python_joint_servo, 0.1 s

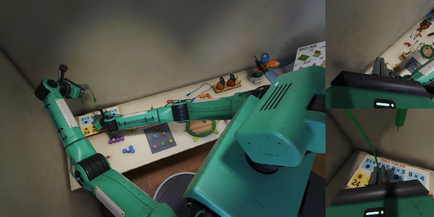R joints 43 -3 -60 47 -17 -46 -107, 790 15 76, 81 -3 -59, -4 -100 0, 10. L joints 63 1 -27 44 68 -82 115, 803 -8 338, 7 -74 -67, -100 -10 1, 1. Torso joints 788. Base. Camera 181 268 1108, 27 -46 -85, -80 -60 6
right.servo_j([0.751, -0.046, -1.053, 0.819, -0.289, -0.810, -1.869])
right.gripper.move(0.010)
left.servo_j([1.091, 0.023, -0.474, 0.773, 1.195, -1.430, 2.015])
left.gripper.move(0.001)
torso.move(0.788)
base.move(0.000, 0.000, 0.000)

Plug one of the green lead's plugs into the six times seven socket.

right.gripper.move(0.000)
left.servo_j([1.090, 0.024, -0.473, 0.775, 1.195, -1.430, 2.015])
left.gripper.move(0.000)
